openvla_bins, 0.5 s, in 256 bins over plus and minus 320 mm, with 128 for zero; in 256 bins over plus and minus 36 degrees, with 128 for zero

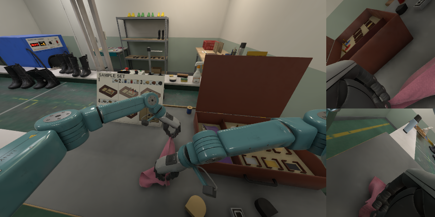R 12 256 403, 0 80 61, -99 -8 11, 1, tips 15 41 123, 21 57 124, 4 57 125. L 41 137 560, 0 80 60, -99 -6 9, 0, tips 16 -43 122, 21 -56 125, 4 -54 123. Base. Head 0 37. Camera 490, 0 -80 -60

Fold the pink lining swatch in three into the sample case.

128 131 131 128 128 128 0 128 128 128 128 128 128 128 128 128 129 132 131 128 128 128 0 128 128 128 128 128 128 128 128 128 128 128 128 128 128
